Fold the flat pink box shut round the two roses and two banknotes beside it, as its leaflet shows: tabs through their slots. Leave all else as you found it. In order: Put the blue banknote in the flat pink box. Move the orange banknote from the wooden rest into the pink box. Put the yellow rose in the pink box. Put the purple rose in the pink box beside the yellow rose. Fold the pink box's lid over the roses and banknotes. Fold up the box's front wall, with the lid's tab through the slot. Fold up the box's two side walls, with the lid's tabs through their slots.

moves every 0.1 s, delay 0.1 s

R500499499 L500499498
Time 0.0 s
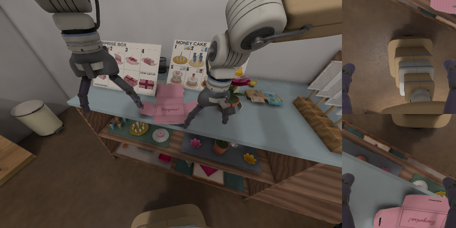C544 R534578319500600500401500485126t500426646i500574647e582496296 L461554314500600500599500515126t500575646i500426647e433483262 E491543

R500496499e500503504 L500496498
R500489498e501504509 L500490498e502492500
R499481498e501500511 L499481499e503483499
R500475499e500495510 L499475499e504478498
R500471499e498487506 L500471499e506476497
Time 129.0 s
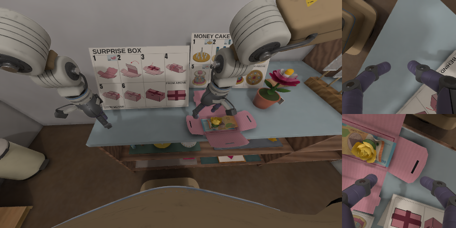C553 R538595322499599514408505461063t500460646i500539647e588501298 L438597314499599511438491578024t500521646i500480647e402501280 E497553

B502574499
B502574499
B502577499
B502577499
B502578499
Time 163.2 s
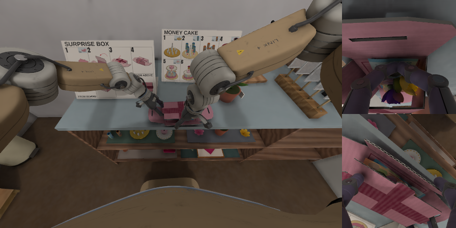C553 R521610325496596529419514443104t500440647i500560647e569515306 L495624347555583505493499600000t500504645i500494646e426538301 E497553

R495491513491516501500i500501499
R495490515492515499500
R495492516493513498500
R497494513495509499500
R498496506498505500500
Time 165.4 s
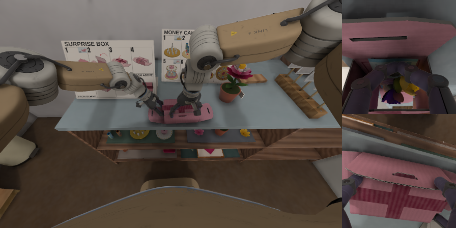C553 R518606331495599512403498476106t500439646i500561647e569517306 L494624346555584504493500600000t500504645i500494646e426538300 E497553

R524490500499486502500i500499500e529492497 L479478495500500503500t500501498i500506496
R537500502499479503500t500499500e542497496 L470479494499500511500t500513501i500490500
R545507504499475504500 L464482492498501518500t500513501i500488501
R548511505498474505500 L462486491498501522500
R547511505498474505500 L464490491498500522500
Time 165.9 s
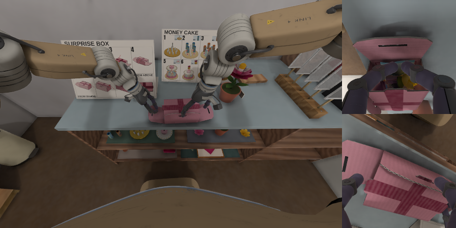C553 R532603332488599508413494450105t500439646i500561646e587514304 L481614344543590503493500600009t500514645i500488646e421526298 E497553

R543512504499474504500 L473500493499500516500e511494500
R535512503499477503500 L485511496500500508500e507513504
R523515502500485502500 L494517497499500503500
R512517501 L502515498
R504519499500499500500 L508502499
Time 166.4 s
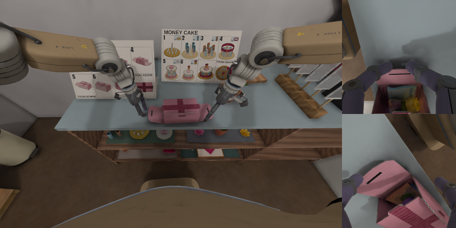C553 R552611335479598499441487420105t500439646i500561646e603519300 L469617341521598501494500600019t500518646i500483647e424523298 E497553

R499517499 L512489499
R493507498500500499500 L514481499501500499500
R490496498501500498500 L515481499
R489490498 L516482500
R489488498500500498500t500501500 L518484500500500499500
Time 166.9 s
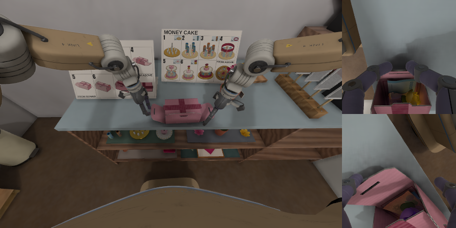C553 R551617334480598499442487420107t500438646i500561646e602523301 L475613342522598502494500600019t500518646i500483647e428522298 E497553

R489487498t500502500 L520486499
R489488498500499498500t500503501 L520488500500500499500
R489488498500499498500 L518491499t500501501
R488488498500500498500 L515494499500500499500
R488489498500500498500 L512496499
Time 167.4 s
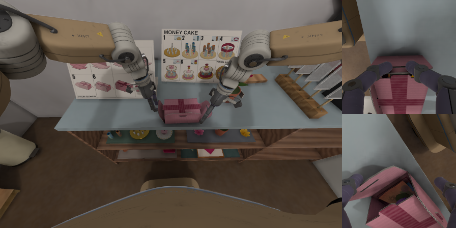C553 R546611334483599499442489420105t500439646i500561646e597519302 L485607342523597502494500600019t500518646i500482647e436519298 E497553

R487491498500500498500 L510497499
R487492498500500498500e483494503 L508498499
R487492498500500498500e483493502 L508498499500500499500
R486492498501500498500 Lt500500499
R486494498501500498500
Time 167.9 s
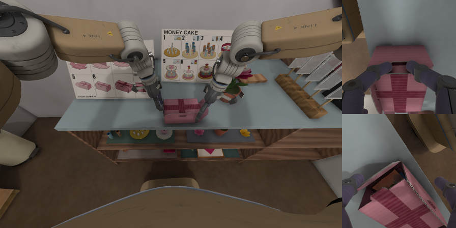C553 R540607334487599499441491420105t500440646i500561646e590515303 L491605343524597501494500600020t500519647i500482647e441520298 E497553

R487495498t500500499
R488496498500500499500
R491497498500500499500
R493498498
R494498498500500499500
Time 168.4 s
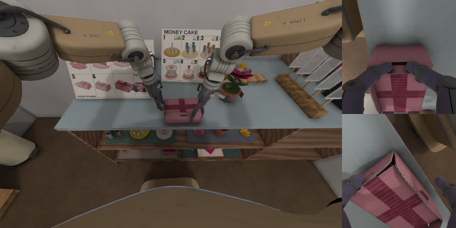C553 R534605333489599500441493420105t500439646i500561646e584514304 L492605343524597501494500600020t500519646i500482647e441520298 E497553

R494498498 L500499498
R493498498t500500501 Li500499500
R494498498t500500501
R494499498500499499500
R494499498 Lt500500501
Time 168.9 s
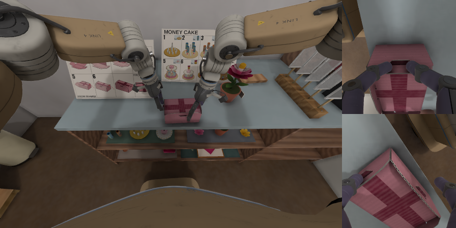C553 R531605333490600500440494420106t500438646i500561646e580514305 L492605343524597501494500600020t500519646i500482647e441520298 E497553

hold
R497498499t500504501 Lt500500501
hold
Rt500505501
R499498499t500506501 L500499498
R505497499t500507501 L494497498
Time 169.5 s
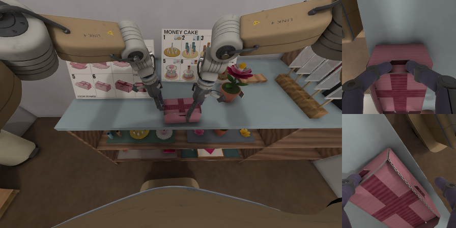C553 R530605333491600499440494420108t500436646i500561646e579514305 L491605343524597502493500600020t500518646i500482647e441520298 E497553

R511494498 L488494496t500506500i500494500
R513484496 L486485494t500518499i500482500
R510474493t500498499 L490475491t500516499i500485500
R507466490t500497499 L493465489t500510500
R506461488 L494461487
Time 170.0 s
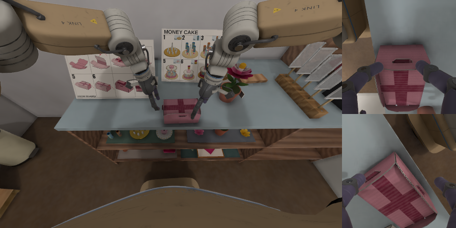C553 R535597332491600500441494419103t500441646i500561646e584510303 L487598340524597502494500600050t500534646i500467647e435515297 E497553

R505459487 L495459487
R504461488e504477486 L495461487
R503469490 L496469489
R503477492 L497478492
R501488496 L499488496
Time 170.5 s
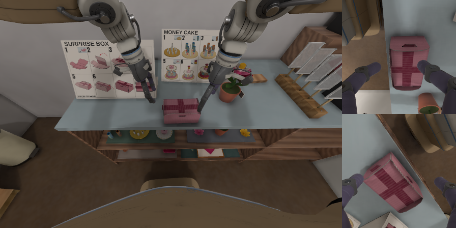C553 R537579327491600500441495419105t500439646i500561646e588499296 L485580335524597502493500600053t500535646i500466647e430503292 E497553

R500495499
hold
hold
hold
hold
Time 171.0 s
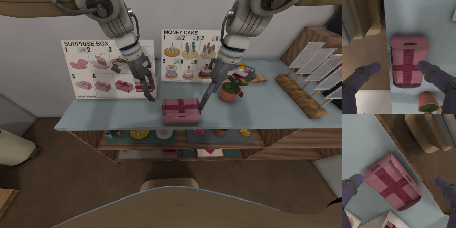C553 R538577326491600499441494419105t500439646i500561646e588498295 L485578335524597501494500600053t500535646i500466647e430502291 E497553

hold
hold
hold
hold
hold
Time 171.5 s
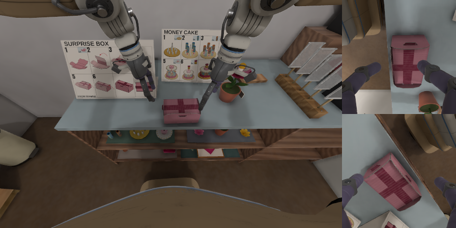C553 R538577326491600499441494419105t500439646i500561646e588498295 L485578335524597501494500600053t500535646i500466647e430502291 E497553

done
